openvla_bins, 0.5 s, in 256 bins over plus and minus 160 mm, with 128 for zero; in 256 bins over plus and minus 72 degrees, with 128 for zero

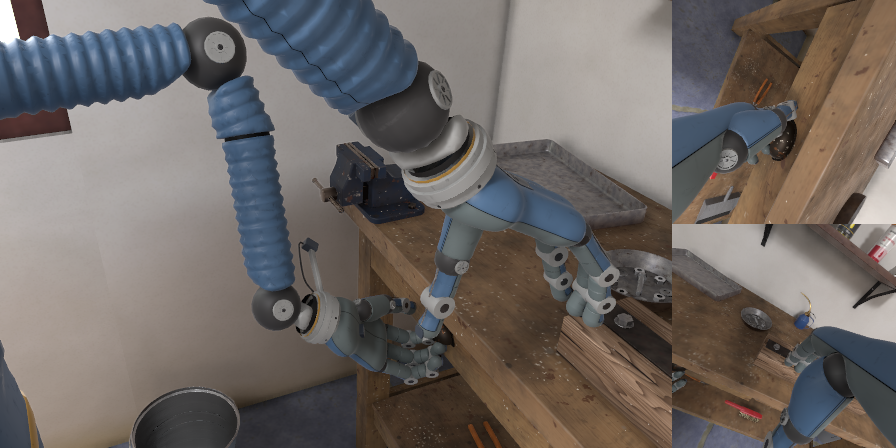R 197 97 738, 3 86 51, 96 -17 22, 154, tips 26 -17 196, 37 167 198, 7 168 200, -22 168 194. L 196 180 1117, 99 -8 -12, -14 -61 -78, 0, tips 106 -152 127, 43 -136 171, 9 -137 178, -24 -126 169. Camera 798, -1 -87 -50

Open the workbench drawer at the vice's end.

79 136 155 128 125 124 255 128 128 128 128 128 128 128 128 128 128 128 128 52 143 100 128 128 128 0 128 128 128 127 132 126 127 130 128 128 128 128
